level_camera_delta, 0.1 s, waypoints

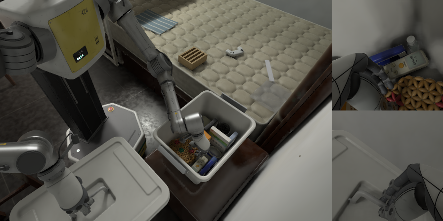R -238 644 146, 0 100 0, 63 0 -78, 3, tips 17 40 134, 26 58 136, 7 60 135, -11 47 60. L 156 935 454, -26 94 20, -81 -33 48, 24, tips 15 -31 135, 25 -71 135, 7 -71 136, -11 -43 72. Base. Camera 993, 1 79 61, 100 -1 0

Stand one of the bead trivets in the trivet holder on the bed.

R499499500500498500498t500520492i497488495m499493497r500500500 L499493502496503506497t500500500i500505499m500500500r500500500 B500500500
